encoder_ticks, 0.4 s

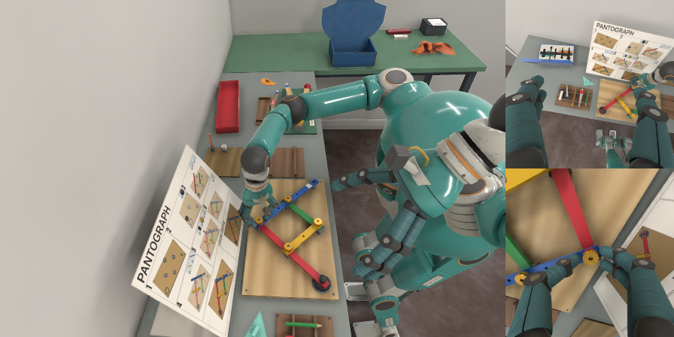R joints 105 22 -63 73 80 -98 49, 521 61 57, 0 -1 -100, 92 38 0, 28, tips 0 -23 145, 12 22 147, -12 22 146. L joints 89 132 -19 116 -60 82 -55, 378 376 434, 68 -2 -74, 3 -100 6, 126, tips 0 75 145, 12 -74 147, -12 -74 147. Torso joints 408. Base. Camera 505 652 809, 3 -73 -68, -100 2 -6
3245,2300,1335,2878,2955,930,2601,28,0,-23,145,12,22,147,-12,22,146,3066,3549,1830,3368,1370,2983,1418,126,0,75,145,12,-74,147,-12,-74,147,408,0,0,2048

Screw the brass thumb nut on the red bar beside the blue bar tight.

3262,2310,1307,2878,2981,946,2009,28,0,-23,145,12,22,147,-12,23,146,3065,3549,1833,3366,1371,2985,1418,126,0,75,145,12,-74,147,-12,-74,147,407,0,0,2048
